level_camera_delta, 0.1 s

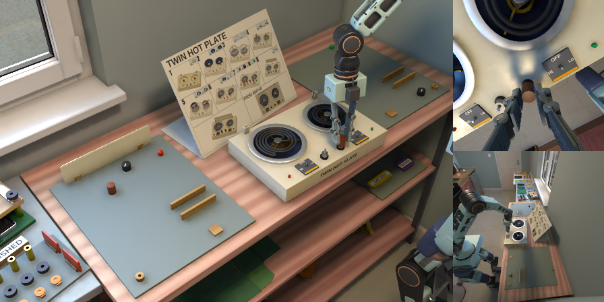R 314 980 1158, 5 99 -16, 95 0 32, 22. Base. Camera 1085, -1 67 75, 100 1 0

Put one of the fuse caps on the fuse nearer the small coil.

R501501500500536500478 B500500500
